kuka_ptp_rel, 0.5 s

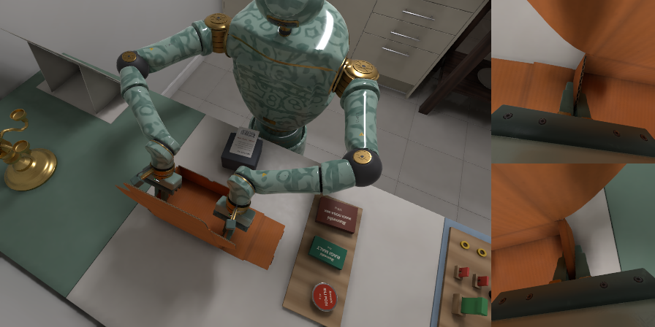R joints 109 32 -102 90 88 -77 86, 673 -153 32, 48 2 -88, 3 -100 0, 9. L joints 112 22 -109 90 82 -75 101, 667 89 20, 54 0 -84, 0 -100 0, 2. Torso joints 181. Base. Camera 792 211 803, -42 -21 -88, -47 88 1

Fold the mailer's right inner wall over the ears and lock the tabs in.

R: PTP_REL {A1 -1.93, A2 -0.37, A3 -0.20, A4 -0.80, A5 -2.01, A6 1.58, A7 -0.55}
R: GRIP(8.8)
L: PTP_REL {A1 -0.10, A2 -0.08, A3 0.02, A4 -0.25, A5 0.03, A6 0.09, A7 -0.19}
L: GRIP(0.1)
